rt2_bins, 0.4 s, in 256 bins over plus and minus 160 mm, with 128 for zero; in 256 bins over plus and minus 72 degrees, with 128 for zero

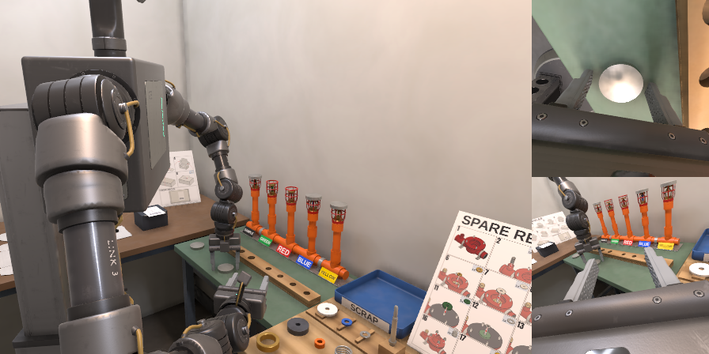R 333 -3 186, 31 95 0, 95 -31 0, 66. L 275 420 3, 0 0 -100, 100 -3 0, 76. Base. Camera 268 -837 668, 12 96 -25, 99 -12 1

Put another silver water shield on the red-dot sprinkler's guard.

0 128 128 128 128 128 128 101 128 128 127 128 128 128 172 128 128 128
